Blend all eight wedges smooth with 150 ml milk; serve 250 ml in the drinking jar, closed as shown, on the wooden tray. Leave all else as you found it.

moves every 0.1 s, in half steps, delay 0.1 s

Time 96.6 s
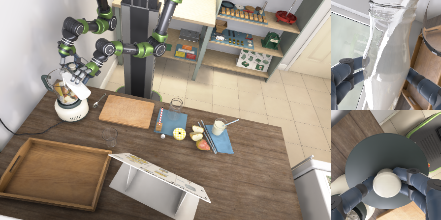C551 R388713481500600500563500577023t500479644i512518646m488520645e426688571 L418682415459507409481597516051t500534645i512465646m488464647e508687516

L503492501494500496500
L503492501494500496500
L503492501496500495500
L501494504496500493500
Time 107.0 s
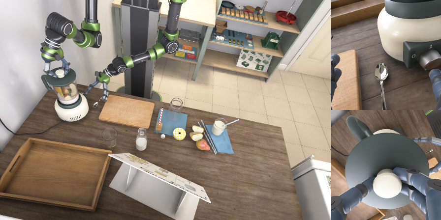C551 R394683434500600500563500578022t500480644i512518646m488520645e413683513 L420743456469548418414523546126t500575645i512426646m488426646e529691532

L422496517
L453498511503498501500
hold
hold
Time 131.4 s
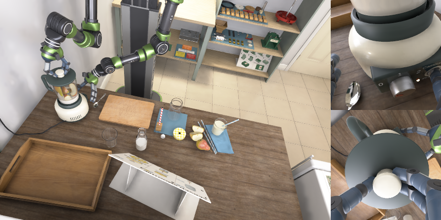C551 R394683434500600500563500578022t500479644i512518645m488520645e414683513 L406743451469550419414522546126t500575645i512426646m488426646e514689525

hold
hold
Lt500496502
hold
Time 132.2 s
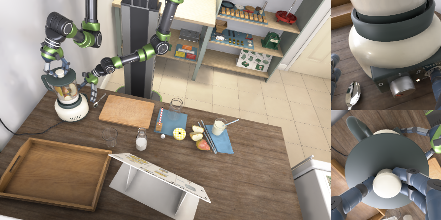C551 R394683434500600500563500578022t500479644i512518645m488520645e414683513 L406743451469550419414522546126t500575646i512426646m488426646e514689525

hold
hold
hold
hold
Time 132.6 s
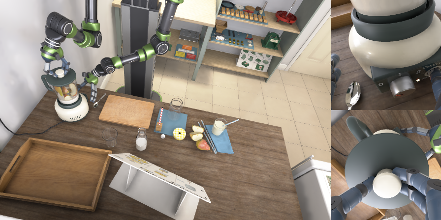C551 R394683434500600500563500578022t500479644i512518645m488520645e414683513 L406743451469550419414522546126t500575646i512426646m488426646e514689525

hold
hold
hold
hold
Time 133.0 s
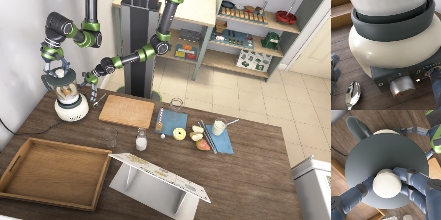C551 R394683434500600500563500578022t500479644i512518645m488520645e414683513 L406743451469550419414522546126t500575646i512426646m488426646e514689525

hold
hold
hold
hold
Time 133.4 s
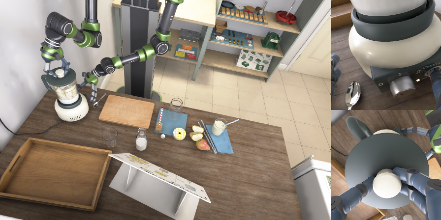C551 R394683434500600500563500578022t500479644i512518645m488520645e414683513 L406743451469550419414522546126t500575646i512426646m488426646e514689525

hold
hold
hold
hold
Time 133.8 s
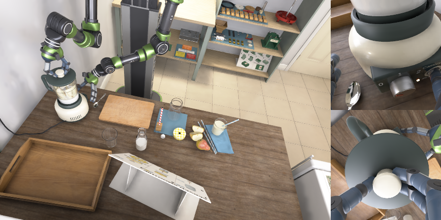C551 R394683434500600500563500578022t500479644i512518645m488520645e414683513 L406743451469550419414522546126t500575646i512426646m488426646e514689525

hold
hold
hold
hold
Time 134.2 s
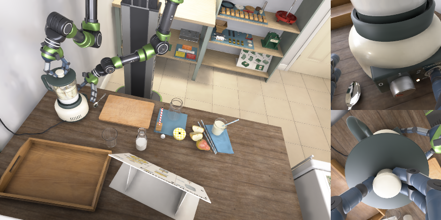C551 R394683434500600500563500578022t500479644i512518645m488520645e414683513 L406743451469550419414522546126t500575646i512426646m488426646e514689525

hold
hold
hold
hold
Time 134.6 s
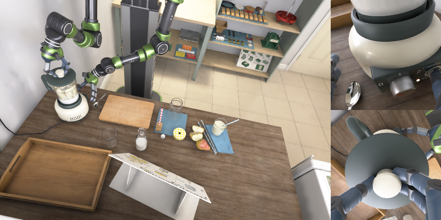C551 R394683434500600500563500578022t500479644i512518645m488520645e414683513 L406743451469550419414522546126t500575646i512426646m488426646e514689525

hold
hold
hold
hold
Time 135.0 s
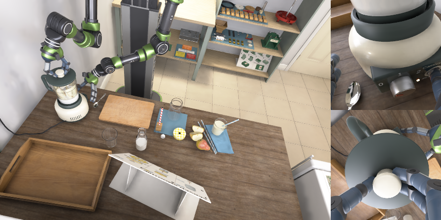C551 R394683434500600500563500578022t500479644i512518645m488520645e414683513 L406743451469550419414522546126t500575646i512426646m488426646e514689525

hold
hold
hold
hold
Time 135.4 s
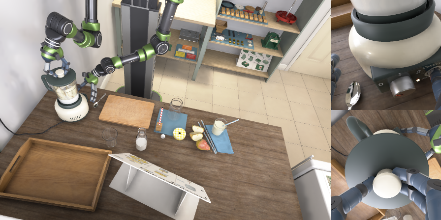C551 R394683434500600500563500578022t500479644i512518645m488520645e414683513 L406743451469550419414522546126t500575646i512426646m488426646e514689525

hold
hold
hold
hold
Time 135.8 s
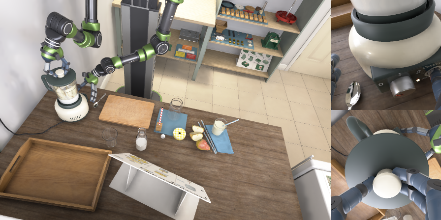C551 R394683434500600500563500578022t500479644i512518645m488520645e414683513 L406743451469550419414522546126t500575646i512426646m488426646e514689525

hold
hold
hold
hold
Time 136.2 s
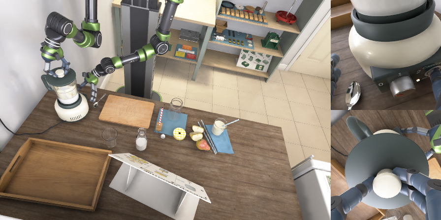C551 R394683434500600500563500578022t500479644i512518645m488520645e414683513 L406743451469550419414522546126t500575646i512426646m488426646e514689525

hold
hold
hold
hold
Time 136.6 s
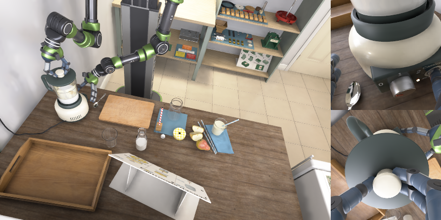C551 R394683434500600500563500578022t500479644i512518645m488520645e414683513 L406743451469550419414522546126t500575646i512426646m488426646e514689525

hold
hold
hold
hold
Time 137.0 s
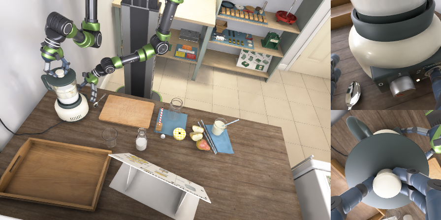C551 R394683434500600500563500578022t500479644i512518645m488520645e414683513 L406743451469550419414522546126t500575646i512426646m488426646e514689525

hold
hold
hold
hold
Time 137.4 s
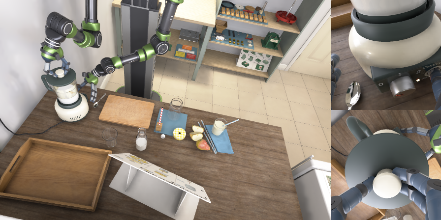C551 R394683434500600500563500578022t500479644i512518645m488520645e414683513 L406743451469550419414522546126t500575646i512426646m488426646e514689525

hold
hold
hold
hold
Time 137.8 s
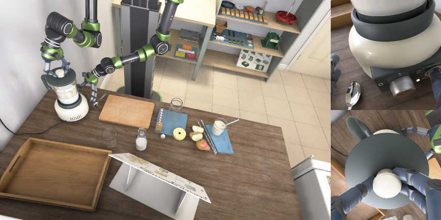C551 R394683434500600500563500578022t500479644i512518645m488520645e414683513 L406743451469550419414522546126t500575646i512426646m488426646e514689525

hold
Lt500495501
hold
hold
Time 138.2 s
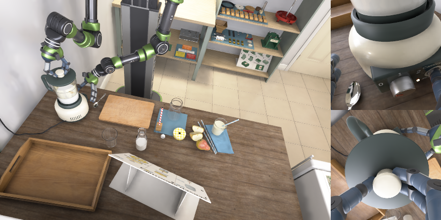C551 R394683434500600500563500578022t500479644i512518645m488520645e414683513 L406743451469550419414522546126t500575645i512426646m488426646e514689525

hold
Lt500496502
hold
hold
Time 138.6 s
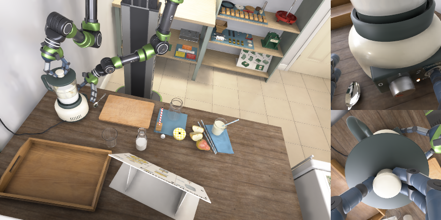C551 R394683434500600500563500578022t500479644i512518645m488520645e414683513 L406743451470550419414522546126t500575645i512426646m488426646e514689525

hold
Lt500496502
hold
hold
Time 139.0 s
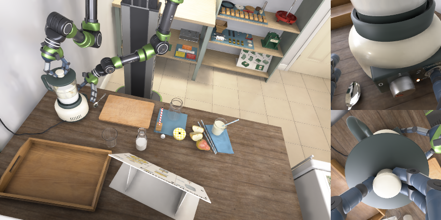C551 R394683434500600500563500578022t500479644i512518645m488520645e414683513 L406743451469550419414522546126t500575645i512426646m488426646e514689525

hold
hold
hold
hold
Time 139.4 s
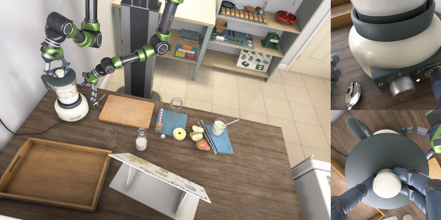C551 R394683434500600500563500578022t500479644i512518645m488520645e414683513 L406743451469550419414522546126t500575645i512426646m488426646e514689525

hold
Lt500495502
hold
hold
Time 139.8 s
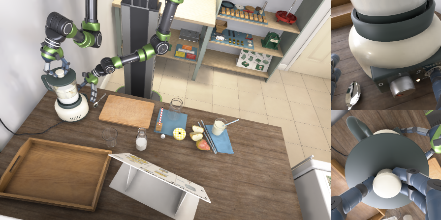C551 R394683434500600500563500578022t500479644i512518645m488520645e414683513 L406743451469550419414522546126t500575645i512426646m488426646e514689525

hold
hold
hold
hold
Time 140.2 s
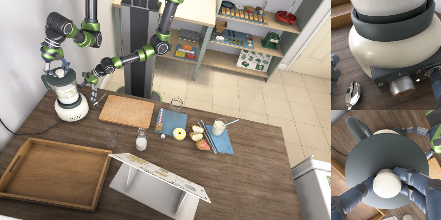C551 R394683434500600500563500578022t500479644i512518645m488520645e414683513 L406743451469550419414522546126t500575645i512426646m488426646e514689525

hold
hold
Lt500496502
hold
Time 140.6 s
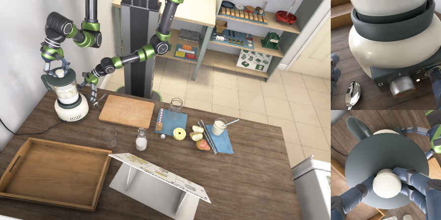C551 R394683434500600500563500578022t500479644i512518645m488520645e414683513 L406743451469550419414522546126t500575645i512426646m488426646e514689525

hold
hold
hold
hold
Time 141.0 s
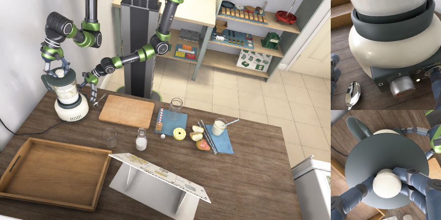C551 R394683434500600500563500578022t500479644i512518645m488520645e414683513 L406743451469550419414522546126t500575646i512426646m488426646e514689525

hold
hold
hold
hold
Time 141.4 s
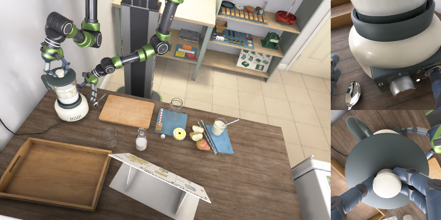C551 R394683434500600500563500578022t500479644i512518645m488520645e414683513 L406743451469550419414522546126t500575646i512426646m488426646e514689525

hold
hold
hold
hold
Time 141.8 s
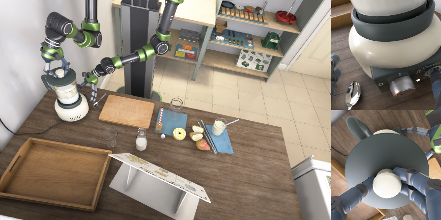C551 R394683434500600500563500578022t500479644i512518645m488520645e414683513 L406743451469550419414522546126t500575646i512426646m488426646e514689525

hold
hold
hold
hold
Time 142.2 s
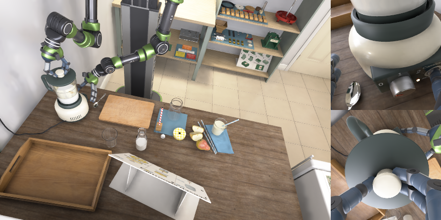C551 R394683434500600500563500578022t500479644i512518645m488520645e414683513 L406743451469550419414522546126t500575646i512426646m488426646e514689525

hold
hold
hold
hold
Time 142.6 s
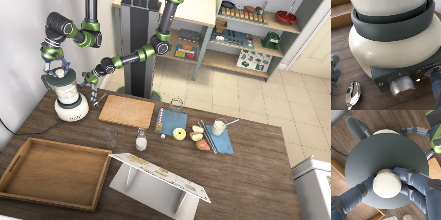C551 R394683434500600500563500578022t500479644i512518645m488520645e414683513 L406743451469550419414522546126t500575646i512426646m488426646e514689525

hold
hold
Lt500496501
hold
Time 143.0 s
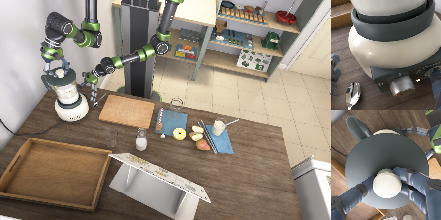C551 R394683434500600500563500578022t500479644i512518645m488520645e414683513 L406743451469550419414522546126t500575646i512426646m488426646e514689525

hold
hold
hold
Lt500496502
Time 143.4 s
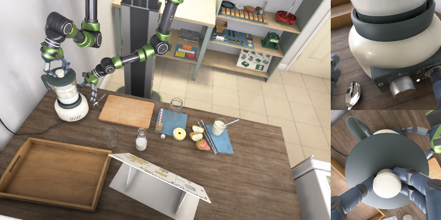C551 R394683434500600500563500578022t500479644i512518645m488520645e414683513 L406743451469550419414522546126t500575645i512426646m488426646e514689525

hold
hold
hold
hold
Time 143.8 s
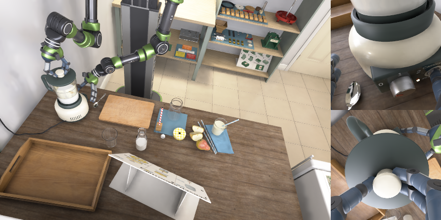C551 R394683434500600500563500578022t500479644i512518645m488520645e414684513 L406743451469550419414522546126t500575645i512426646m488426646e514689525

hold
hold
hold
hold
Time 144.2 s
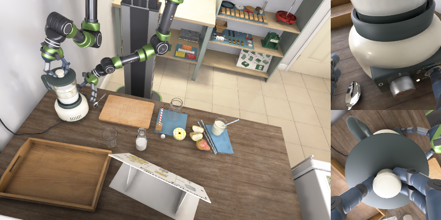C551 R394683434500600500563500578022t500479644i512518645m488520645e414683513 L406743451469550419414522546126t500575645i512426646m488426646e514689525

hold
hold
hold
hold
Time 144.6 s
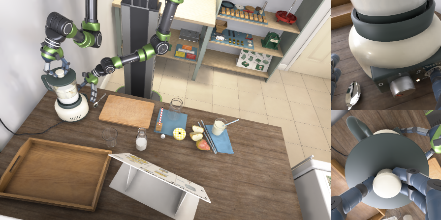C551 R394683434500600500563500578022t500479644i512518645m488520645e414683513 L406743451469550419414522546126t500575645i512426646m488426646e514689525

hold
hold
hold
hold
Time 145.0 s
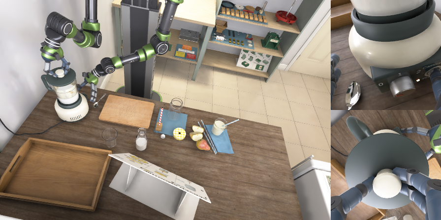C551 R394683434500600500563500578022t500479644i512518645m488520645e414683513 L406743451469550419414522546126t500575645i512426646m488426646e514689525

hold
hold
hold
hold
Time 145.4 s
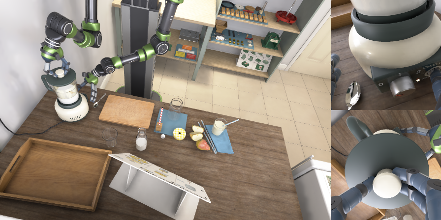C551 R394683434500600500563500578022t500479644i512518645m488520645e414683513 L406743451469550419414522546126t500575645i512426646m488426646e514689525

hold
hold
hold
hold
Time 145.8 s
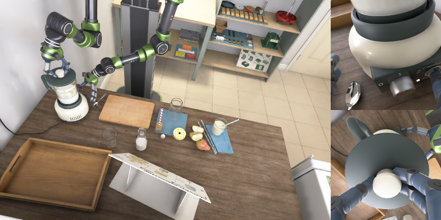C551 R394683434500600500563500578022t500479644i512518645m488520645e414683513 L406743451469550419414522546126t500575645i512426646m488426646e514689525

hold
hold
hold
hold
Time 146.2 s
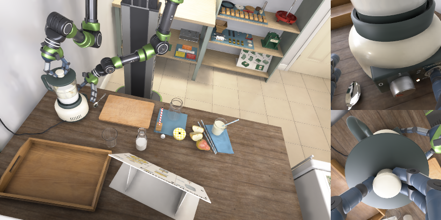C551 R394683434500600500563500578022t500479644i512518645m488520645e414683513 L406743451469550419414522546126t500575645i512426646m488426646e514689525

hold
hold
hold
hold
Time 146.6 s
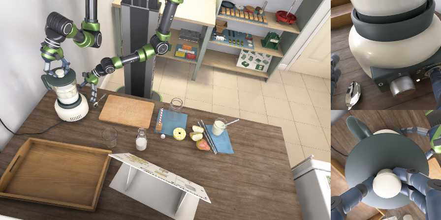C551 R394683434500600500563500578022t500479644i512518645m488520645e414683513 L406743451469550419414522546126t500575645i512426646m488426646e514689525

hold
hold
hold
hold
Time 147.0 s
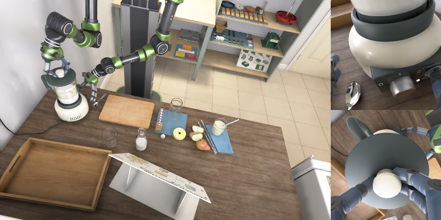C551 R394683434500600500563500578022t500479644i512518645m488520645e414683513 L406743451469550419414522546126t500575645i512426646m488426646e514689525

hold
hold
hold
hold
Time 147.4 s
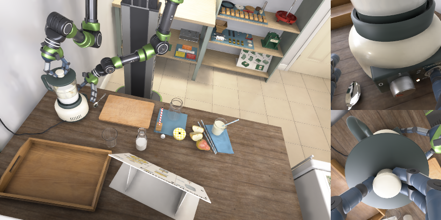C551 R394683434500600500563500578022t500479644i512518645m488520645e414683513 L406743451469550419414522546126t500575645i512426646m488426646e514689525

hold
hold
hold
hold
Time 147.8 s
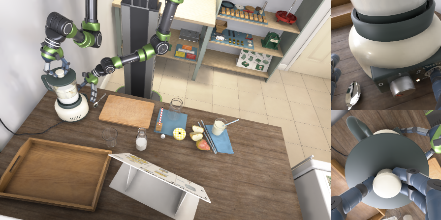C551 R394683434500600500563500578022t500479644i512518645m488520645e414683513 L406743451469550419414522546126t500575645i512426646m488426646e514689525

hold
hold
Lt500495502
hold
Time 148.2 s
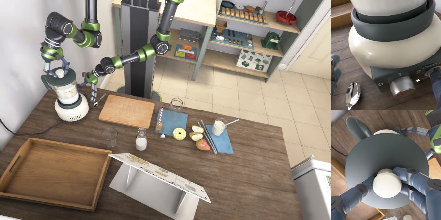C551 R394683434500600500563500578022t500479644i512518645m488520645e414683513 L406743451469550419414522546126t500575645i512426646m488426646e514689525

hold
hold
hold
hold
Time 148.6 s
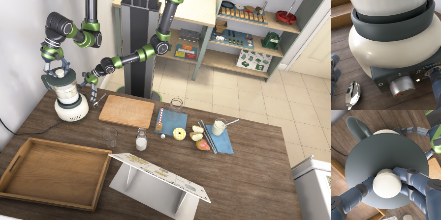C551 R394683434500600500563500578022t500479644i512518645m488520645e414683513 L406743451469550419414522546126t500575645i512426646m488426646e514689525

hold
hold
hold
Lt500496502
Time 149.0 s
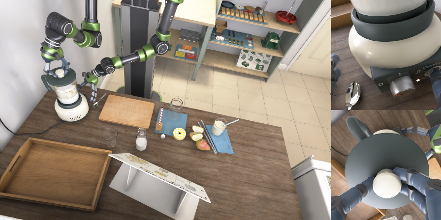C551 R394683434500600500563500578022t500479644i512518645m488520645e414683513 L406743451469550419414522546126t500575645i512426646m488426646e514689525

hold
hold
hold
hold
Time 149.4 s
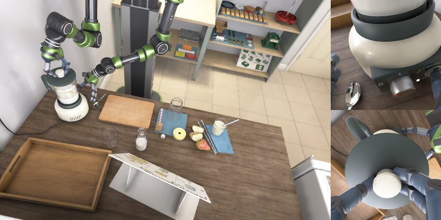C551 R394683434500600500563500578022t500479644i512518645m488520645e414684513 L406743451469550419414522546126t500575646i512426646m488426646e514689525

hold
hold
hold
hold
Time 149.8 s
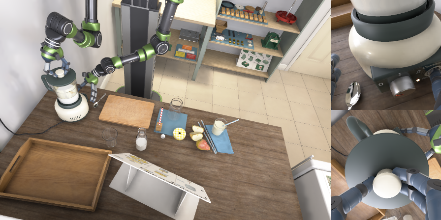C551 R394683434500600500563500578022t500479644i512518645m488520645e414683513 L406743451469550419414522546126t500575646i512426646m488426646e514689525

hold
hold
hold
hold
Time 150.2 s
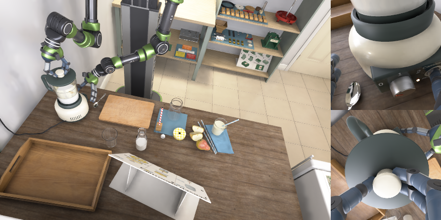C551 R394683434500600500563500578022t500479644i512518645m488520645e414683513 L406743451469550419414522546126t500575646i512426646m488426646e514689525

Lt500496501
hold
hold
hold
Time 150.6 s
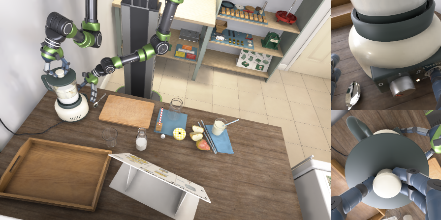C551 R394683434500600500563500578022t500479644i512518645m488520645e414684513 L406743451469550419414522546126t500575645i512426646m488426646e514689525

hold
hold
hold
hold
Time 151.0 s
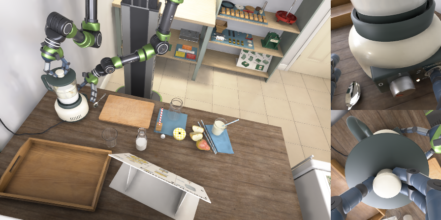C551 R394683434500600500563500578022t500479644i512518645m488520645e414684513 L406743451469550419414522546126t500575645i512426646m488426646e514689525

hold
hold
Lt500496502
hold
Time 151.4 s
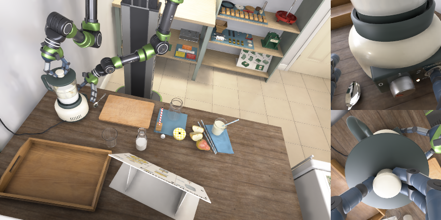C551 R394683434500600500563500578022t500479644i512518645m488520645e414684513 L406743451469550419414522546126t500575645i512426646m488426646e514689525

hold
hold
hold
hold
